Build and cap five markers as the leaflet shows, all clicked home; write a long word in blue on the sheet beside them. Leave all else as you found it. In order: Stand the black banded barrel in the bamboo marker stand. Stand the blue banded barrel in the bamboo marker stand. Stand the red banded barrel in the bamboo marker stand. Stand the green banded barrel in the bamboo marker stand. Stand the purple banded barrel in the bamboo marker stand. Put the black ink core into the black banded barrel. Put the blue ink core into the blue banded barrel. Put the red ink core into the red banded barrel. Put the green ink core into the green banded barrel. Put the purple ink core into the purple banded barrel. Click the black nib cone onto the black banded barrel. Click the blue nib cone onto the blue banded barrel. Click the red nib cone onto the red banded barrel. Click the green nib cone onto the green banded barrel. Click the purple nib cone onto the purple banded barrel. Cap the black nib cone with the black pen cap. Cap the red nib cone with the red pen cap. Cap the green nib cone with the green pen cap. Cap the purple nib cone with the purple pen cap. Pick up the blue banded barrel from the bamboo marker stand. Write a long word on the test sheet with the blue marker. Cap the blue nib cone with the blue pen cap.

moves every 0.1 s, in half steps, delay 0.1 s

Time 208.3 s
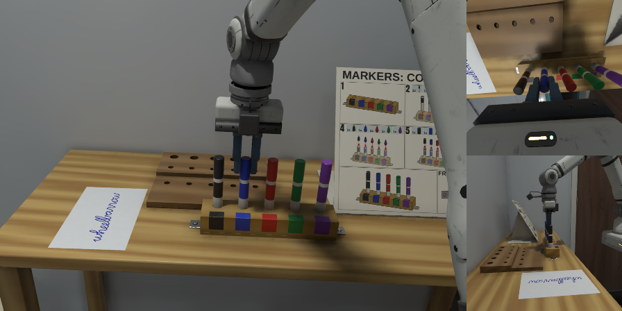C524 R508584419500600501600500499018e534481343

R501502498498500499513
R500500500
hold
hold
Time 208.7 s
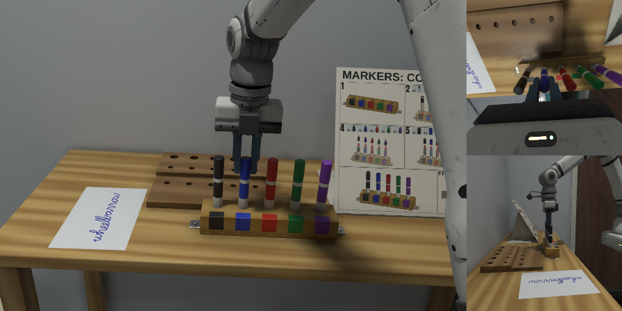C524 R508584419500600500600500499021e534481343

hold
hold
hold
hold
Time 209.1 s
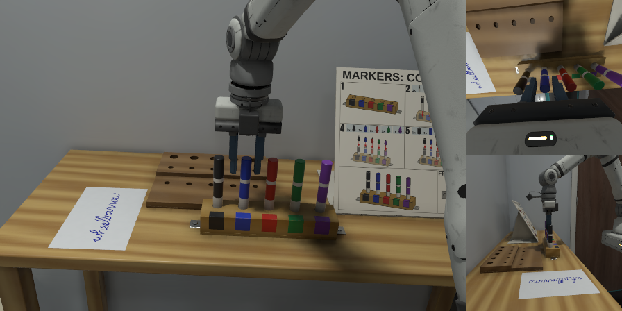C524 R508584419500600500600500499031e534481343

R500474500
R500448500500500500540
R500424500500500500540
R499416497500500500540
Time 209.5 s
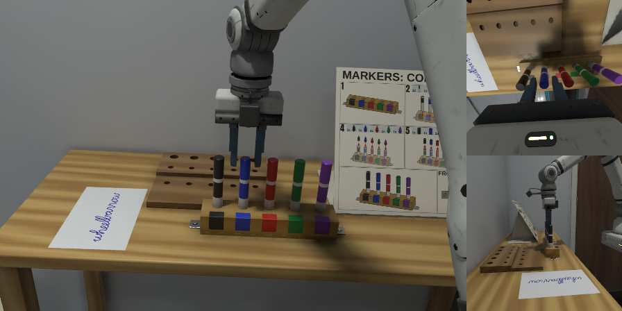C524 R508577419500600500600500499036e535478339

R500416478500500500540
R501426453500500500540
R499450425500500500540
R498476409500500500540
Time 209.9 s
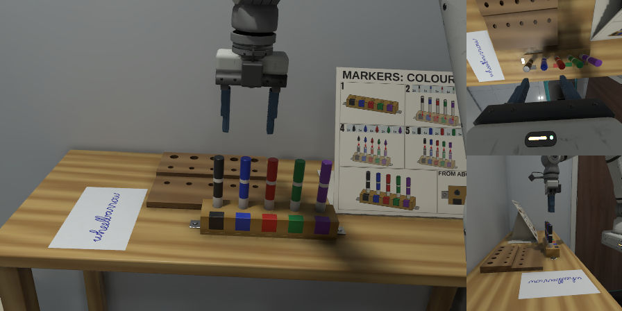C524 R508561414500600500600500499068e538473332

R501490419500500500533
R501494442
R500496472
hold
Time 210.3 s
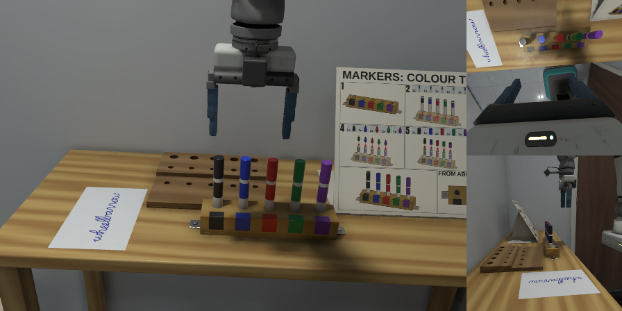C524 R508558398500600501600500499104e541467317

hold
hold
hold
hold
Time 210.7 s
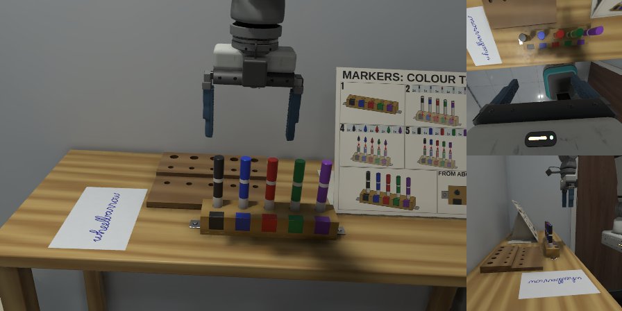C524 R508558397500600500600500499110e541467317

hold
hold
hold
hold
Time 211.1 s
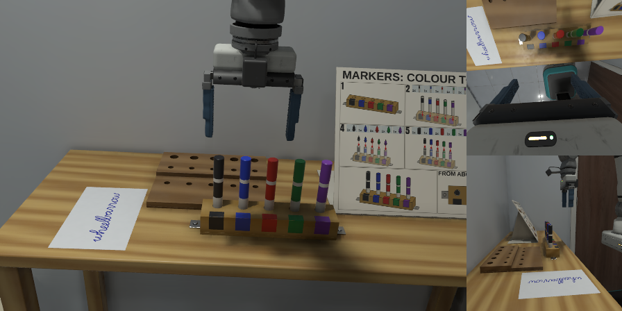C524 R508558397500600500600500499110e541467317

hold
hold
hold
hold
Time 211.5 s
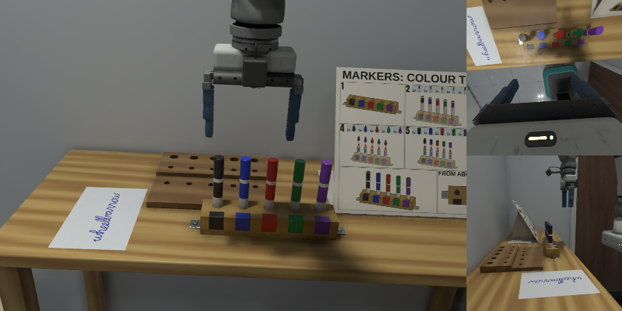C524 R508558397500600500600500499110e541467317

done
